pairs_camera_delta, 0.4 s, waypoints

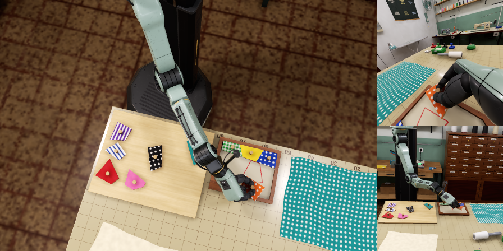R 248 249 1307, 71 13 69, 8 96 -27, 1, tips 20 39 149, 22 67 151, 8 52 84, -13 49 75. Camera 1411, 1 -27 -96

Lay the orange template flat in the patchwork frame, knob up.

position x=+39 y=+0 z=+6 rotation rx=+0.4 ry=-4.5 rz=-15.9 grip=-1 thumb thumb_x=+0 thumb_y=+5 thumb_z=-1 index index_x=+1 index_y=-4 index_z=-2 middle middle_x=+0 middle_y=+0 middle_z=+0 ring ring_x=+0 ring_y=+0 ring_z=+1
